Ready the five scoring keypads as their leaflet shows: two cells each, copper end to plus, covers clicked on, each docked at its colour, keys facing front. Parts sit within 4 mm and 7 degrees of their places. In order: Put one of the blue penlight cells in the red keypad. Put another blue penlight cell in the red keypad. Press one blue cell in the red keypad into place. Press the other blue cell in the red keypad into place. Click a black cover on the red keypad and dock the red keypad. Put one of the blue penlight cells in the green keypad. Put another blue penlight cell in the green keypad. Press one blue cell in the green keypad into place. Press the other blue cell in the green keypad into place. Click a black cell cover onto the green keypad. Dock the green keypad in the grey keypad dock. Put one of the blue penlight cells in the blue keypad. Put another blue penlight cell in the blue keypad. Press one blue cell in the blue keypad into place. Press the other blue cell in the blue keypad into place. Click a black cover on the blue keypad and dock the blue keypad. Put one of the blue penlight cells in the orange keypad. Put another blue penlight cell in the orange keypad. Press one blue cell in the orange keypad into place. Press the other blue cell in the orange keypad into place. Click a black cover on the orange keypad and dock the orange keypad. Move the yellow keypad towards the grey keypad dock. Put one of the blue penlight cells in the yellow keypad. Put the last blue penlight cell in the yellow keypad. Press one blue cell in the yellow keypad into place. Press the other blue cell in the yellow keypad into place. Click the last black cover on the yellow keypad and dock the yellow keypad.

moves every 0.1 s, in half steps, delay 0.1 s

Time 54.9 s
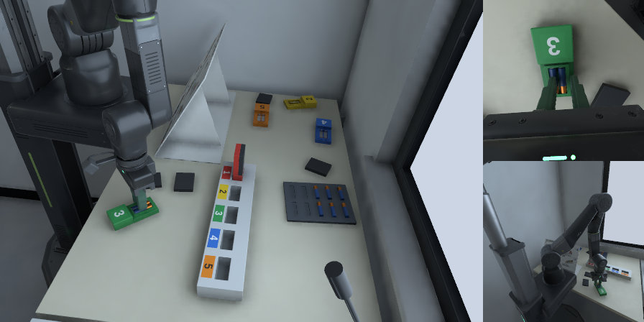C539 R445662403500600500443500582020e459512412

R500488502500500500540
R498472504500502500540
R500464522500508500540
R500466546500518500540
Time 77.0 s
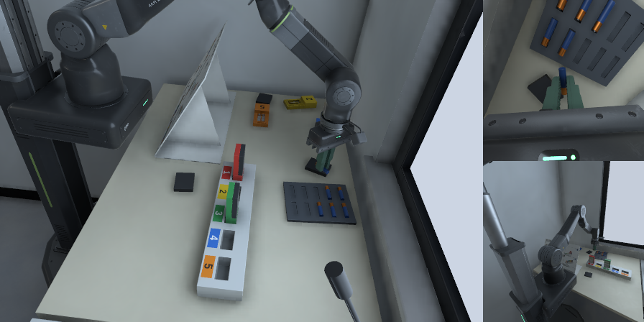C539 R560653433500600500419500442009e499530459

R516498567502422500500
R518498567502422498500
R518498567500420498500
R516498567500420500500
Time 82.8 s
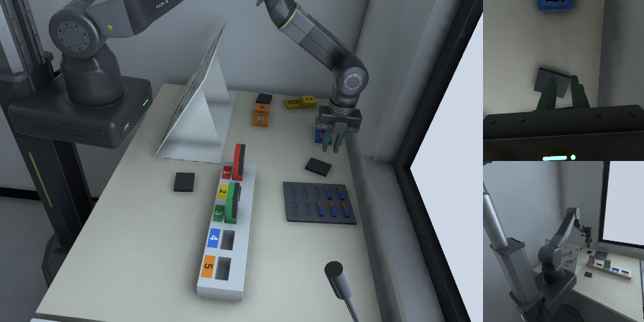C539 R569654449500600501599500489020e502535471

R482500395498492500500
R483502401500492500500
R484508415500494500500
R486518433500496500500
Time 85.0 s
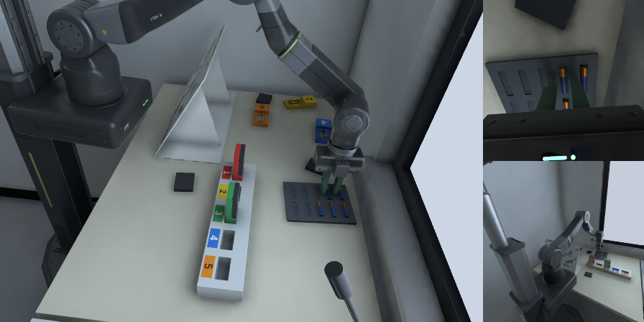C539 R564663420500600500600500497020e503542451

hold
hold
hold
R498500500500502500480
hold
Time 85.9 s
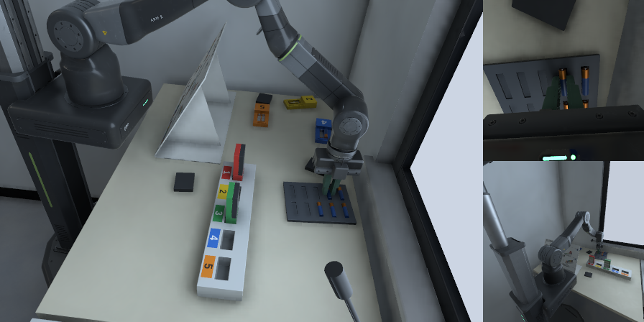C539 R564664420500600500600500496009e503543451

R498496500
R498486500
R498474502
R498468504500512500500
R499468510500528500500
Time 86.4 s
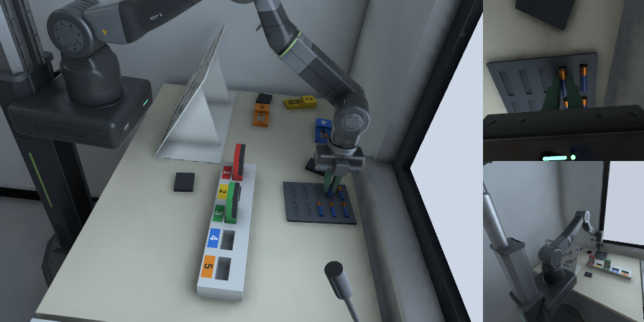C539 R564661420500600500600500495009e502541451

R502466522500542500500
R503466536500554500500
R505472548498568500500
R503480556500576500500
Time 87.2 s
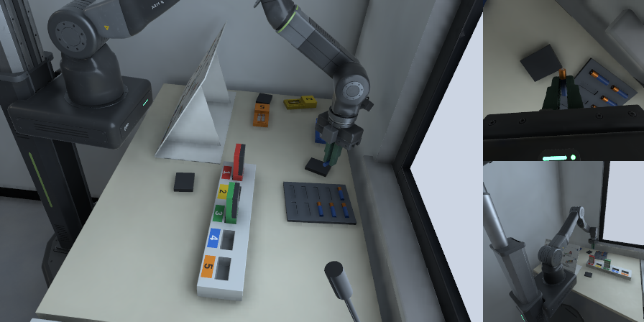C539 R566652438500600500556500417009e500533462

R506498562502580500500
R506498560500580500500
R506498562500580500500
R504498562502580500500
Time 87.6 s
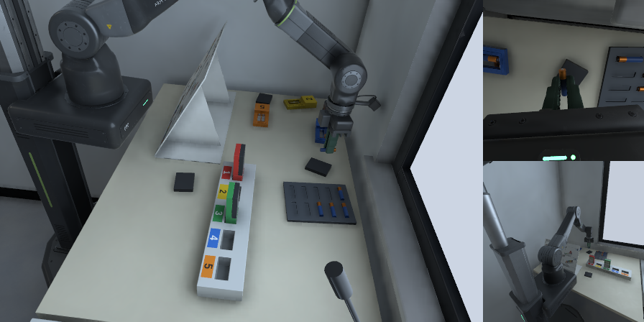C539 R568652451500600500500500400009e501532469

R504498560502582500500
R506498560500582500500
R506498560500580500500
R506500562500580500500
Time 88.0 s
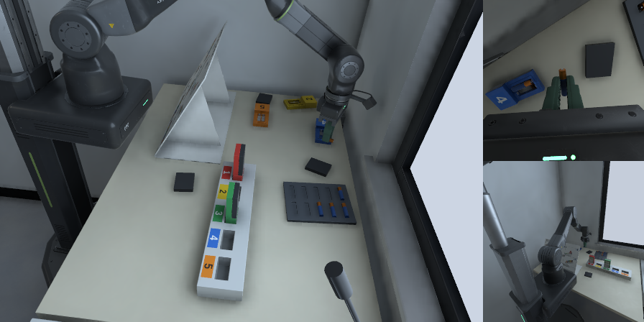C539 R569652464500600500443500418009e501532477

R506500562502580500500
R506502560500580500500
R503506554500580500500
R503512550500578500500
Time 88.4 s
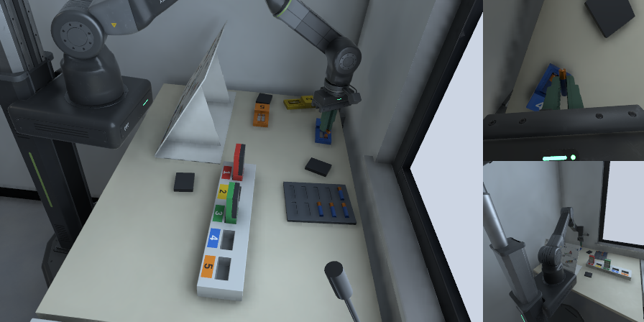C539 R571653477499600500407499463009e501533485

R504518538502568498500
R502520526500554498500
R499518512500540500500
R498514504500528500500
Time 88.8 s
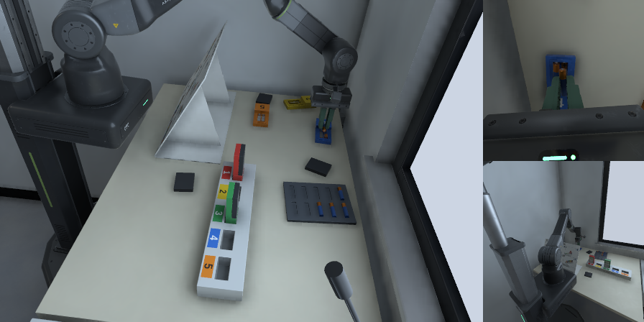C539 R572657485500600500400500509009e502536490

hold
R498500498500504500500
hold
hold
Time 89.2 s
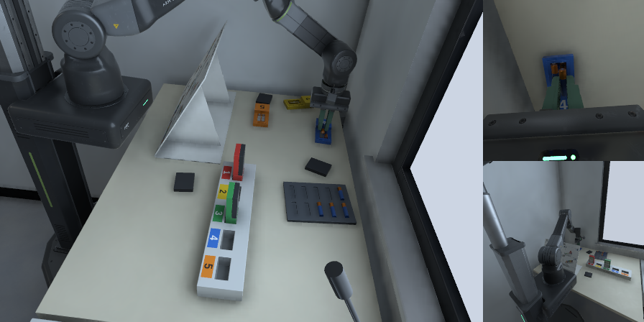C539 R572658485500600500402500518009e502538490

hold
hold
hold
R498498496
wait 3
R498506500
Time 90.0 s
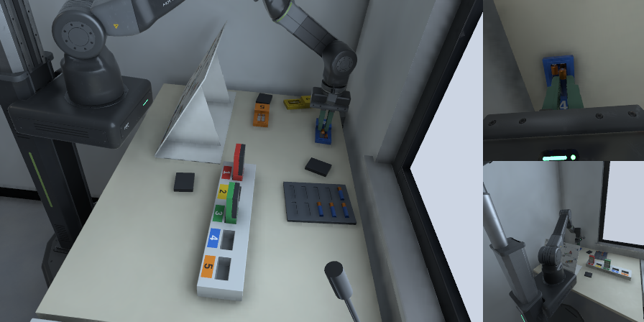C539 R572658485500600500402500518009e503538490

R498512498
R498516498
R498516498
R498512500
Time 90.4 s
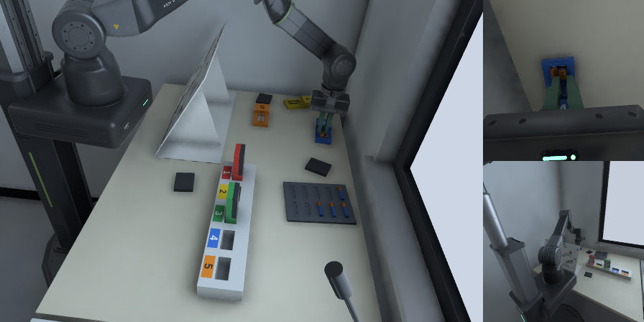C539 R572661485500600500402500518009e503539490

R498510500
R498508500
hold
R498502498
R498496498
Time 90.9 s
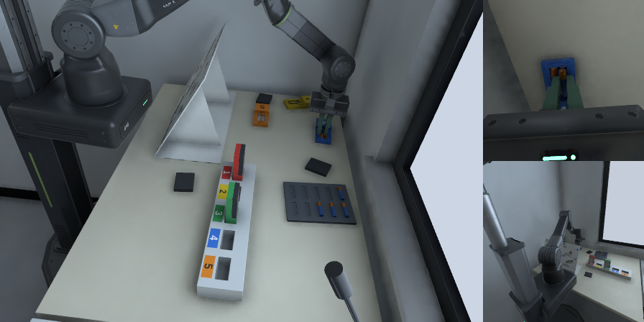C539 R572662485500600500402500518009e504541490

hold
hold
R498496500500500500511
R498496500
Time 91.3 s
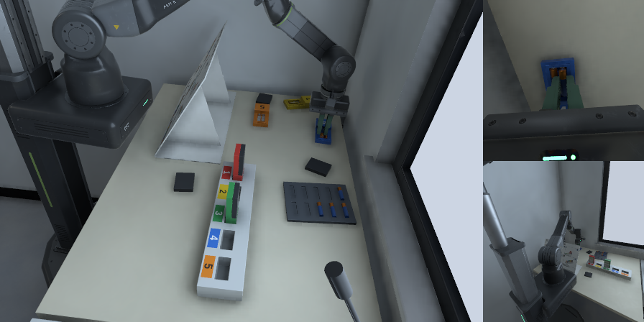C539 R572662485500600500402500518009e504540490

hold
hold
hold
hold
R498494498
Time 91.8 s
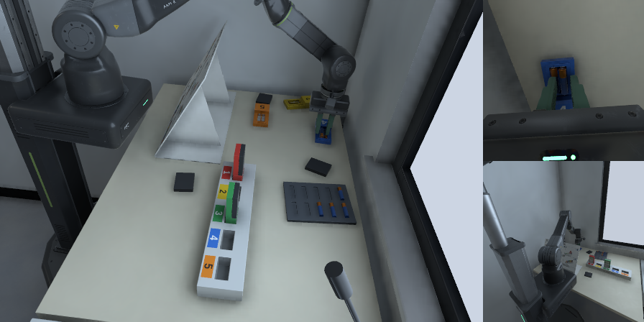C539 R572662485499600500402500518020e504540490

R500486498
R508484497
R518492496
R518504496
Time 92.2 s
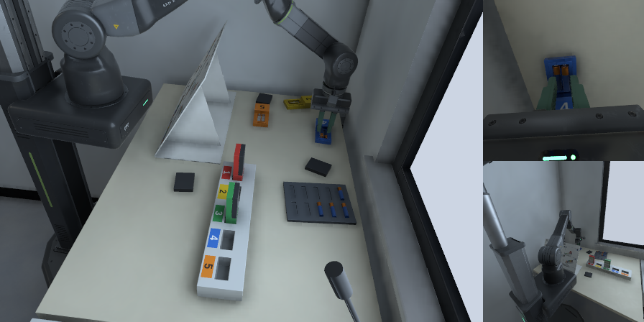C539 R573659484500600500402500518020e503539490

R510510497
R500512498
R498514498
R498514498
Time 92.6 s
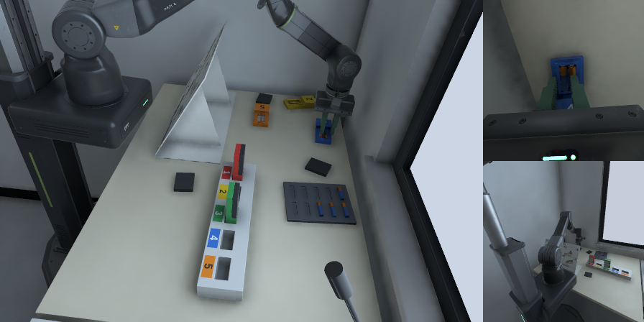C539 R575661484500600500402500518020e505543490

hold
hold
R498490498500500498540
R496472498500498498500
R494462505504488498500
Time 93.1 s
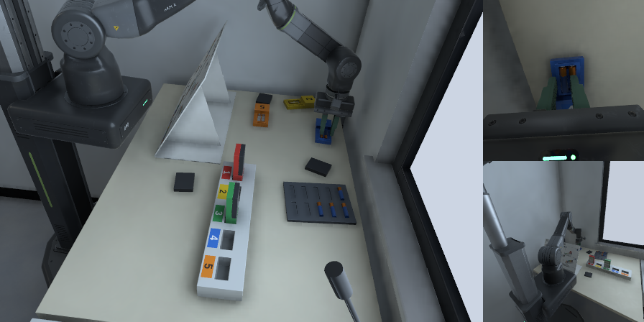C539 R575662484499600500402499518020e505543490

R487466511506474497500
R478474524508460497500
R469480537510450495500
R462486546511438491500
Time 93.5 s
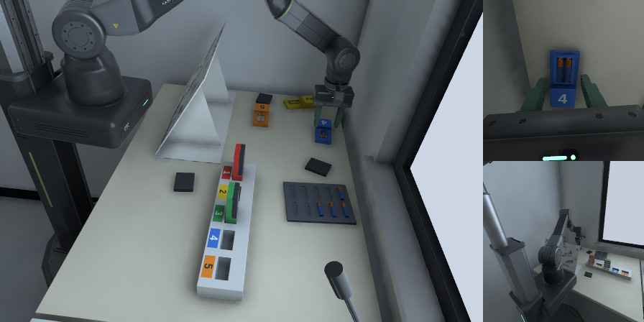C539 R573655487501600504400501500061e502536490

R456492548511430489500
R457496550511426489500
R459498550513426487500
R457498550513428485500
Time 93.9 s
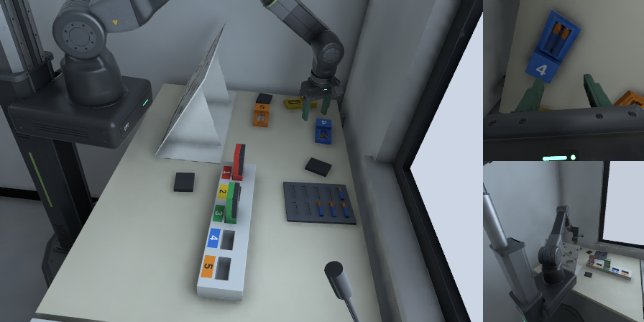C539 R565653497504599513412510453061e497529493

R457496550510428483500
R457498550510428479500
R457498550510428477500
R455498551510428477500
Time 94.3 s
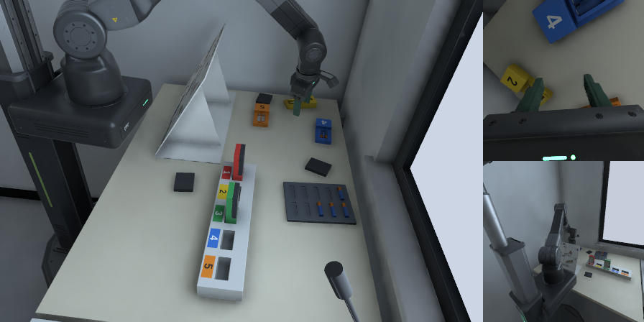C539 R556653508507597524450524417061e493523496

R457496550508428475500
R457496550507430471500
R457496550507430469500
R457496550507430469500
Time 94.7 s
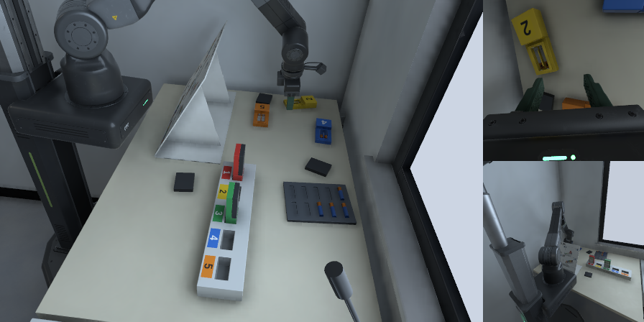C539 R547653520510593534504534406061e490520499

R457496550507432467500
R456500548507434465500
R458502548507434463500
R462508546504434461500
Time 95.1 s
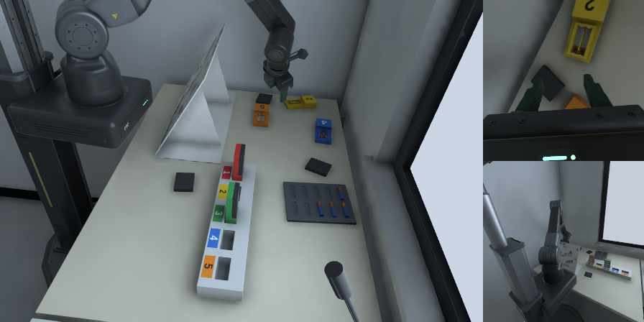C539 R538653530513589544556530423061e487517502

R464514542504438459500
R473520531505448463500
R482522518503458470500
R491520509502468478500
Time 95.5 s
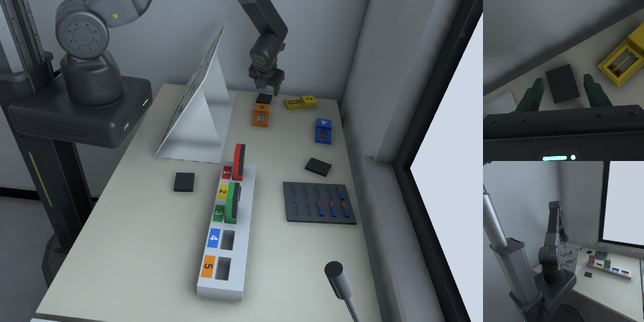C539 R531656539516583553589511456061e488519504

R494514503501478486500
R496506500501488492500
R498500498
hold
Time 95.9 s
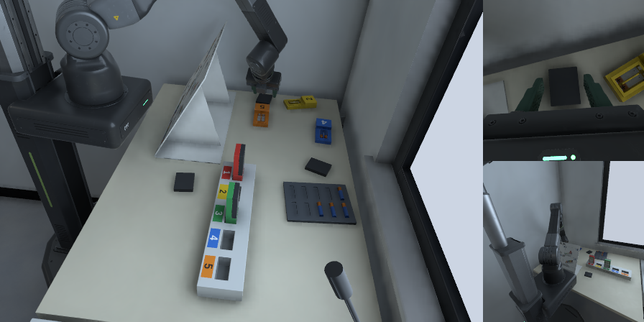C539 R530660541516581556596500473061e490522504

hold
R498508500
R498518500
R498522498
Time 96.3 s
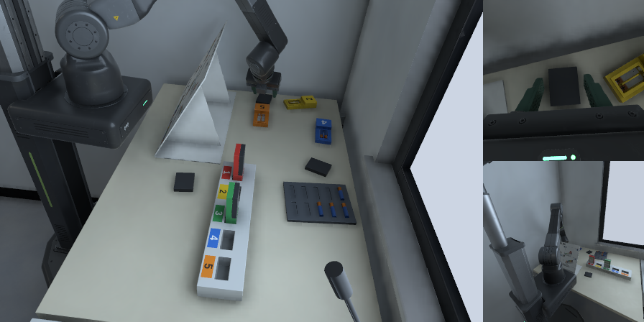C539 R530660541516581557596500473061e491523504

R498520498
R498510498
hold
hold
